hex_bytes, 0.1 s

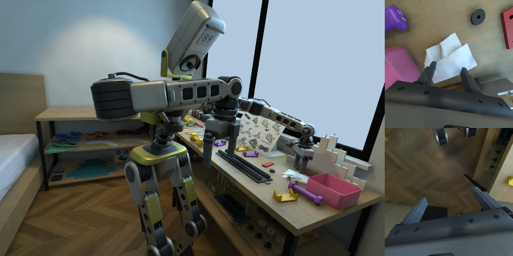R 99 227 533, 0 100 0, 69 0 72, 110. L 589 416 910, 0 100 0, 9 0 100, 59. Base. Camera 471, 2 25 97, 100 -8 0

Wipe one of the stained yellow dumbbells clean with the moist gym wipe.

8008008008008008000007F67FB89680080080076B800800800
